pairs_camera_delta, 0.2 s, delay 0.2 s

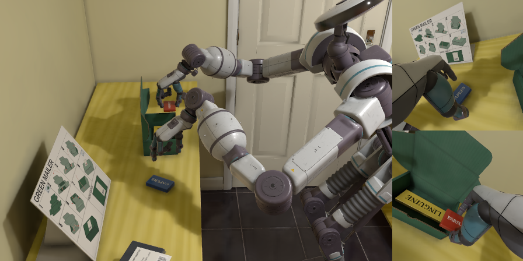R -124 -123 2070, 0 86 52, -100 4 -6, 31, tips 21 22 153, 22 91 155, 9 56 78. L -114 87 1730, -8 79 60, 84 -27 47, 56, tips 21 -6 154, 22 -110 155, 8 -54 93. Base. Camera 1902, -1 -85 -52

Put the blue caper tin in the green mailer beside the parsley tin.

R: position x=-2 y=+32 z=-47 rotation rx=-0.1 ry=+0.1 rz=-0.1 grip=-15 thumb thumb_x=+1 thumb_y=+15 thumb_z=-2 index index_x=+2 index_y=-15 index_z=-3 middle middle_x=+0 middle_y=+0 middle_z=+0 | L: position x=-17 y=+17 z=-19 rotation rx=+3.4 ry=-16.4 rz=-7.1 grip=+1 thumb thumb_x=+0 thumb_y=+0 thumb_z=+0 index index_x=+0 index_y=+0 index_z=+0 middle middle_x=+0 middle_y=-1 middle_z=+0 | base forward=+0 left=+0 turn_left=+0.0
